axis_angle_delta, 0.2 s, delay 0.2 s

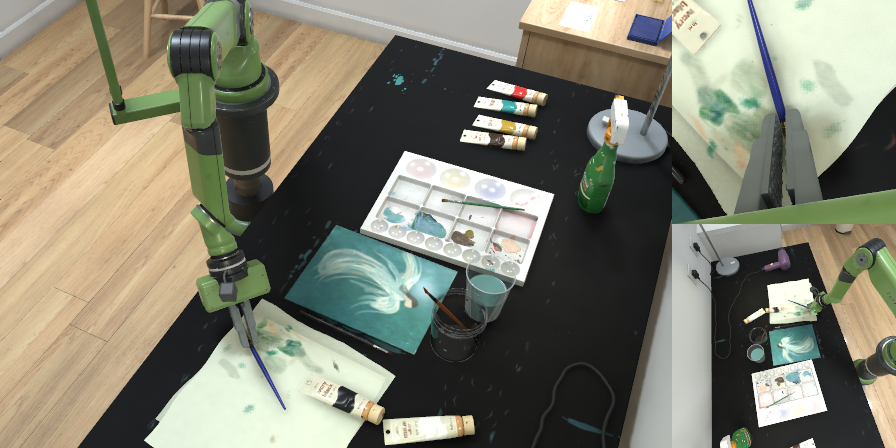R 480 -110 6, 59 5 -81, 8 -100 0, 6. Camera 1172 -201 1052, -64 22 -73, 33 94 0

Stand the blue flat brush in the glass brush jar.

position: 0.5 0.6 4.4; rotation: -0.37 -0.38 0.85 6.5; gripper: 0.0
